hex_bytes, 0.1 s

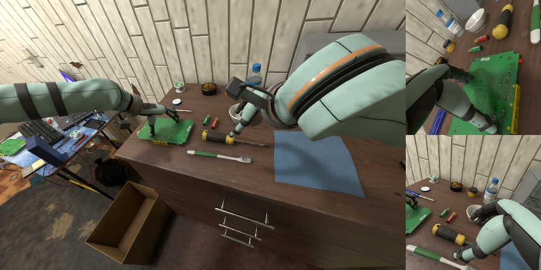R 47 231 245, -50 84 19, 36 0 93, 59, tips 13 3 105, 18 76 106, 3 75 105. L -179 344 370, 1 100 1, -82 2 -57, 81, tips 13 9 104, 18 -89 104, 2 -94 105. Camera 369, -10 73 67, 99 13 0

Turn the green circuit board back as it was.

80080080080080080041E80080080080080080080080080080D8467FF8097EB87E000800800800800800800800800800
